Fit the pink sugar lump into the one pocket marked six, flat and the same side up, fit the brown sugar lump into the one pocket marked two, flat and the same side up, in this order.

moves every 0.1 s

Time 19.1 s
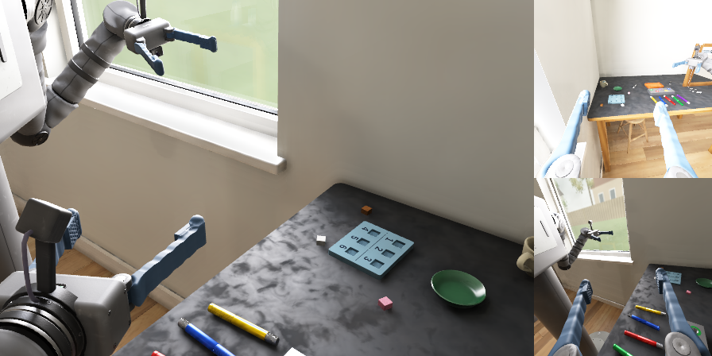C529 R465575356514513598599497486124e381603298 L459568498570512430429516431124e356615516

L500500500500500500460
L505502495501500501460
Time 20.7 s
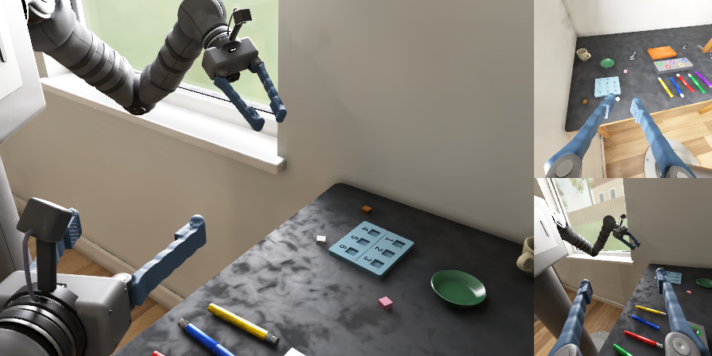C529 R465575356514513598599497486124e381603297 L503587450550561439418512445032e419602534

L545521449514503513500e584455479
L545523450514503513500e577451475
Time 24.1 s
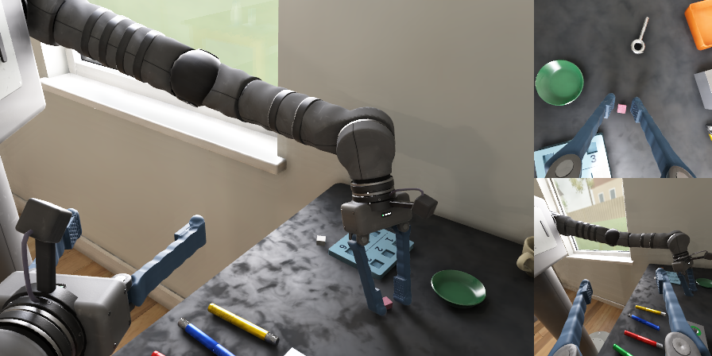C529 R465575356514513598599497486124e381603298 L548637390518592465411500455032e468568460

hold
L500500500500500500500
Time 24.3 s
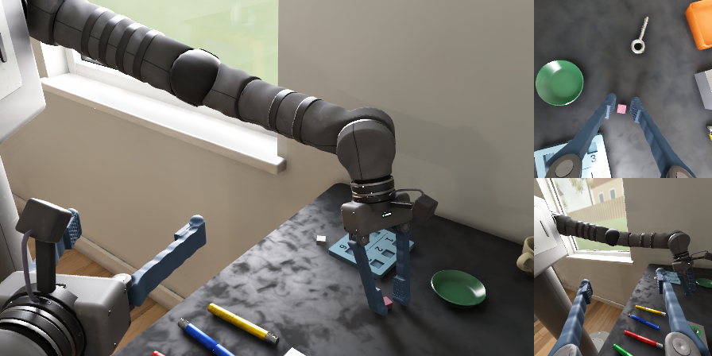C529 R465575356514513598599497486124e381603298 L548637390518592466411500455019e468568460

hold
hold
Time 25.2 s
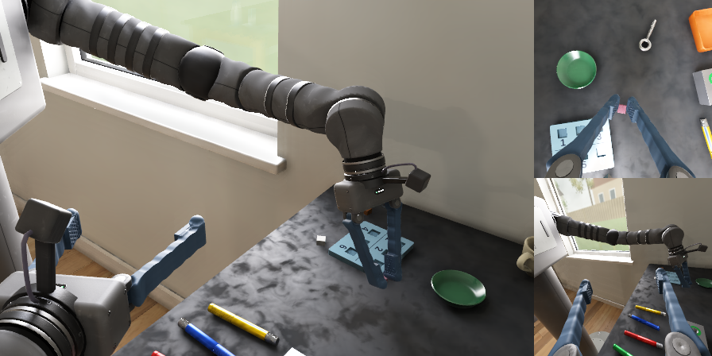C529 R465575356514513598599497486124e381603298 L546630398522592468417501445015e470570476

L484500561500479501500e495504572
L485504556500481501500
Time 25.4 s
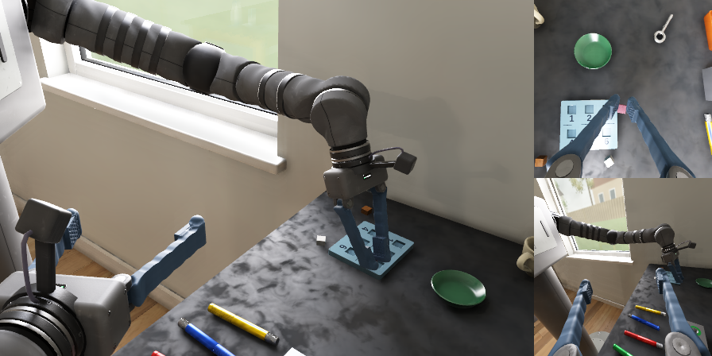C529 R465575356514513598599497486124e381603298 L544629408526592471424501435015e469571488

L488507546500486501500
L491508534500491501500
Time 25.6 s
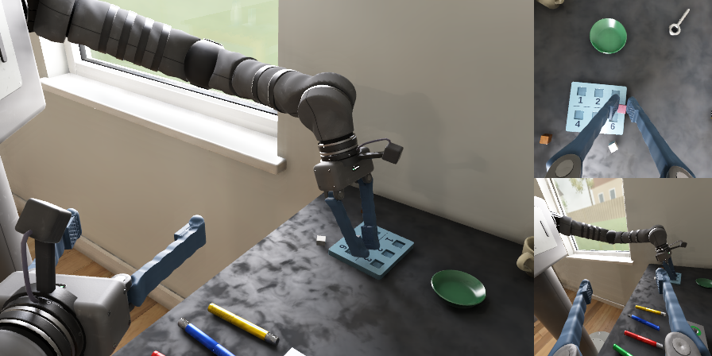C529 R465575356514513598599497486124e381603298 L542630417529592473430501428015e467572496

L495506521500495501500
hold
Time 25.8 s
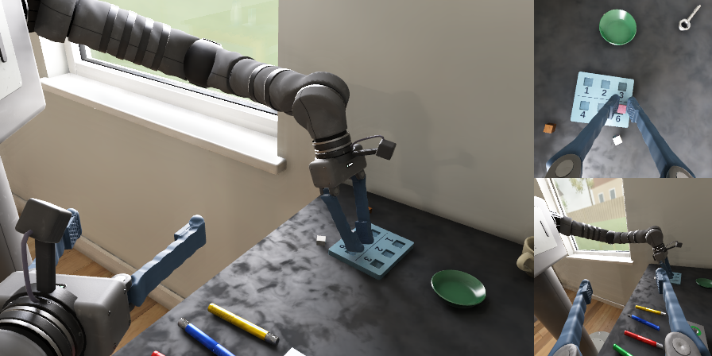C529 R465575356514513598599497486124e381603298 L540631421529592474433500426015e466573500

hold
hold
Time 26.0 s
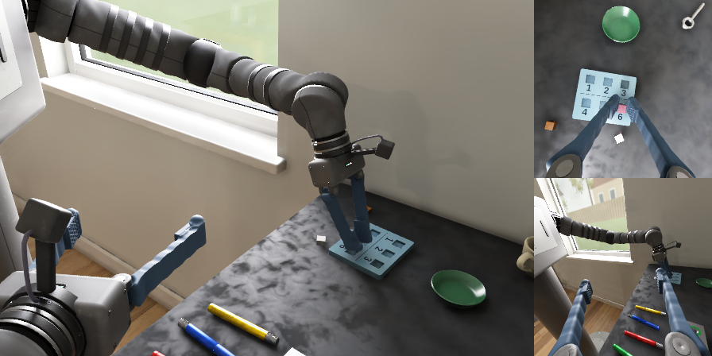C529 R465575356514513598599497486124e381603298 L540632422529592474434500425015e466573501

hold
L499503500
L499506500500499500500
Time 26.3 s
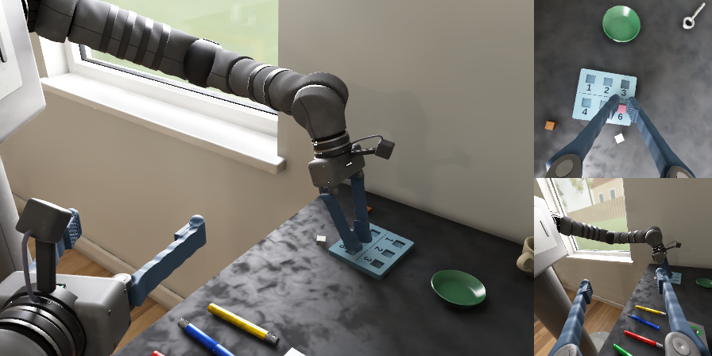C529 R465575356514513598599497486124e381603298 L540632422529592474434500425015e466573501

L499508500
L500508500
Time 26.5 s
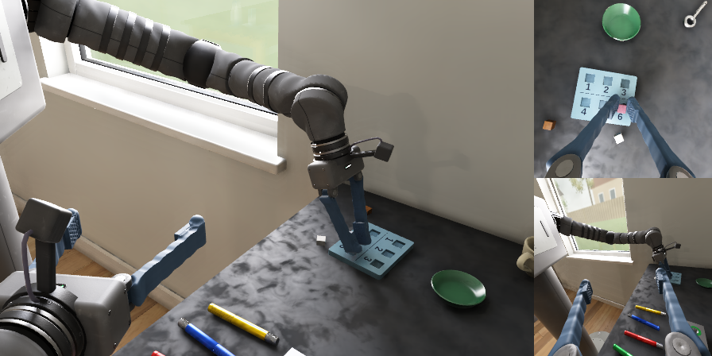C529 R465575356514513598599497486124e381603298 L540633422529592475434500425015e466574501

L500507500
L500506500
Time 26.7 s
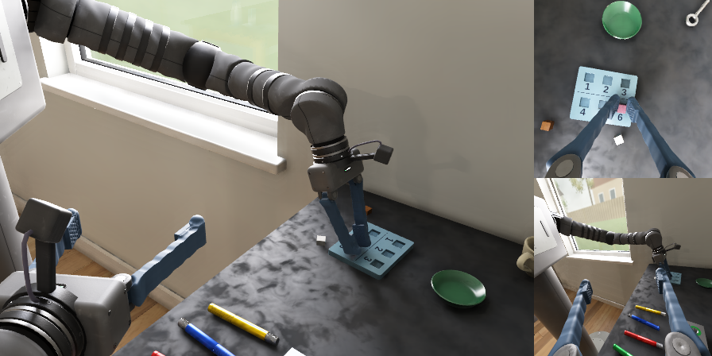C529 R465575356514513598599497486124e381603298 L540634422529592475434500425015e465574501

hold
hold
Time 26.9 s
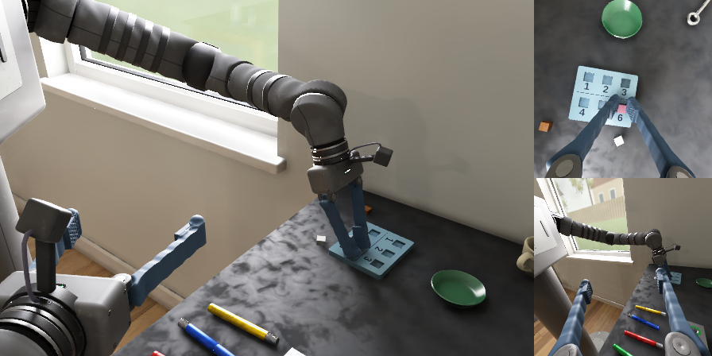C529 R465575356514513598599497486124e381603298 L540635422529592475434500425015e465575501

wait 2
L500500500500500500510
L500500500500500500509
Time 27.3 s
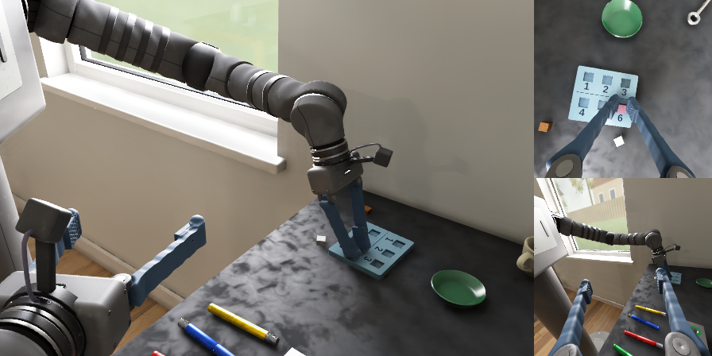C529 R465575356514513598599497486124e381603298 L540635422529592475434500425015e465575501

hold
hold
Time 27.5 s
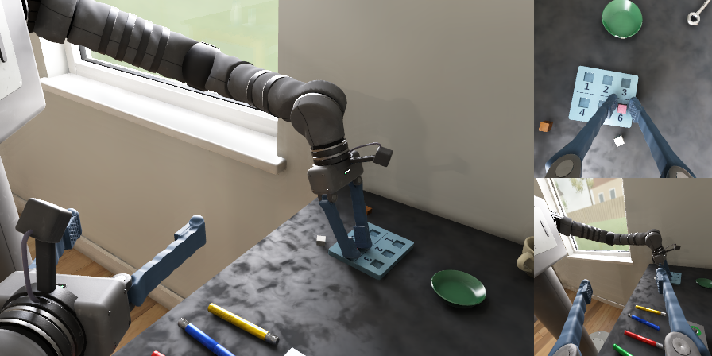C529 R465575356514513598599497486124e381603298 L540635422529592475434500425024e465575501

hold
hold
L500495501
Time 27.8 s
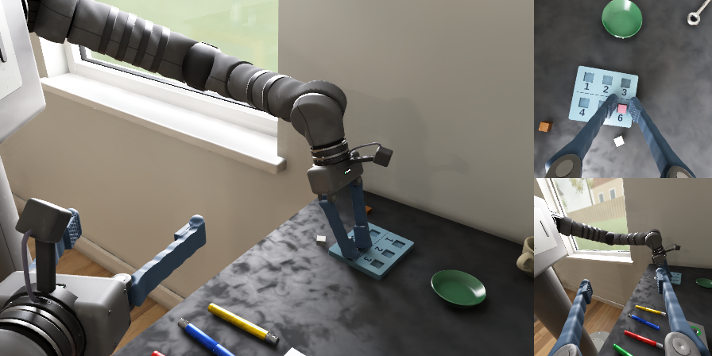C529 R465575356514513598599497486124e381603298 L540635422529592475434500425024e465575501

L500486502
L502480506500496500500
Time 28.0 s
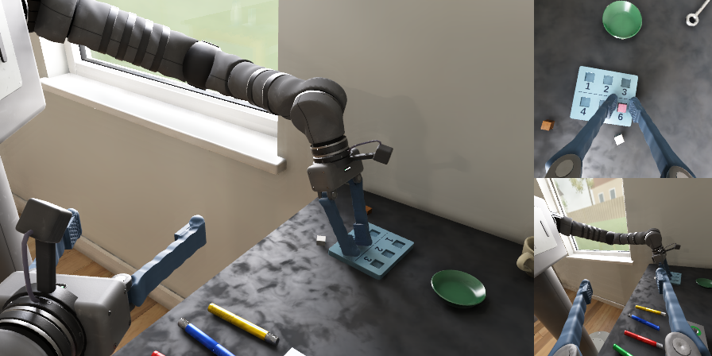C529 R465575356514513598599497486124e381603298 L540633422529592475434500425024e465574501

L503480511500490502500
L505486517501484504500e505484506
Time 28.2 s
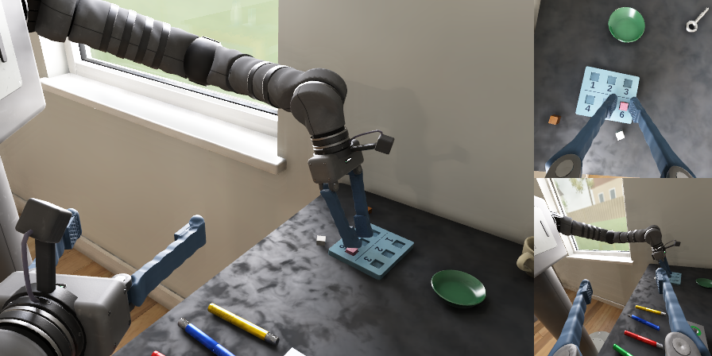C529 R465575356514513598599497486124e381603298 L540630424530592476439500421024e466572502

L506493521501479505500e507481505
L506497522502477505500e507479504
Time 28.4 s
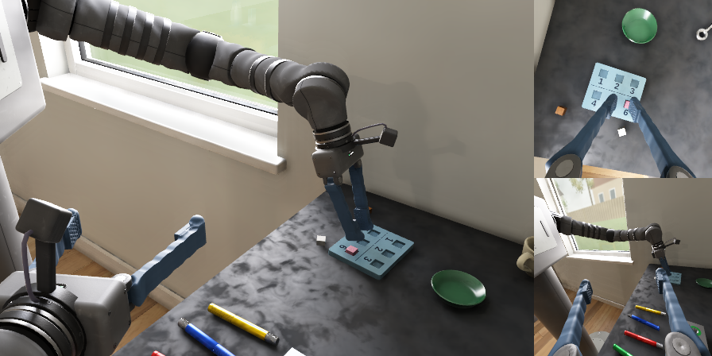C529 R465575356514513598599497486124e381603298 L541629427530593480448499415024e467570503

L506499522502476504500e506483502
L505499521502475503500e505485501
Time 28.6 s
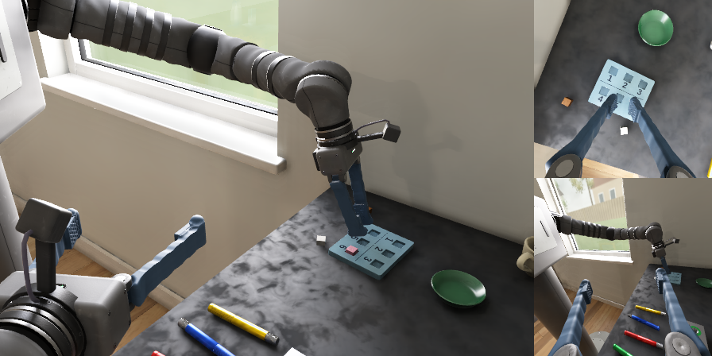C529 R465575356514513598599497486124e381603298 L542628431530594485460498408024e468567503

L505500520502475503500e505485500
L505500519502475503500e506483499
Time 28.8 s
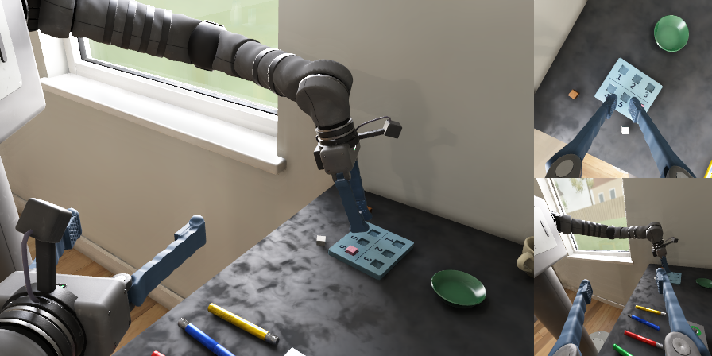C529 R465575356514513598599497486124e381603298 L543628434530595490473499404024e469564504

L505500519502475502500e506482498
L505500518502475501500e505485497
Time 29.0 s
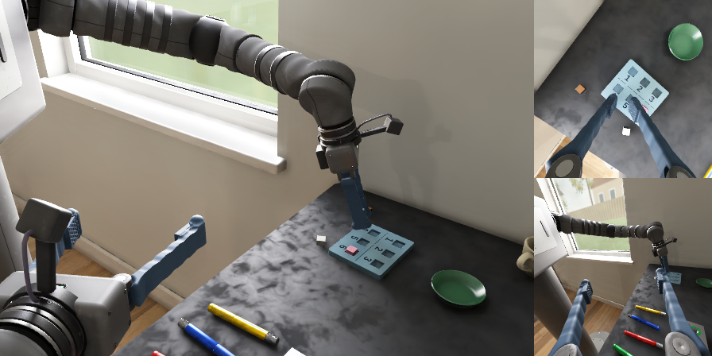C529 R465575356514513598599497486124e381603298 L544628437530595495486499401024e470562503

L505500519502475501500e505487497
L504500518501475500500e505487496
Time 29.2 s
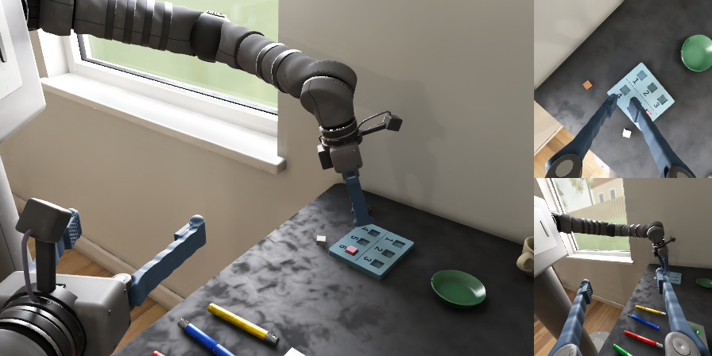C529 R465575356514513598599497486124e381603298 L545629440530595500500500400024e470560503

L505499518501475500500e505485496
L504500518502475499500e505484495
